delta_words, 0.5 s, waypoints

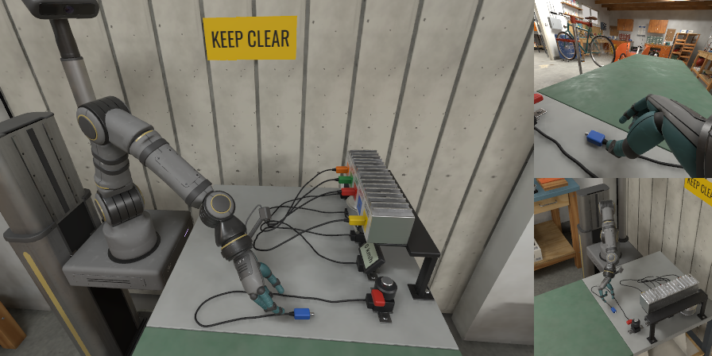R 15 481 359, 63 78 -2, -3 0 -100, 21, tips 12 16 104, 13 63 105, 5 36 63. Base. Camera 536, -1 50 87, 100 2 0

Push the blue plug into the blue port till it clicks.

R right 24 down 23 away 2 tipaway 0 close 4t501503500i500497500m500500500 B500500500
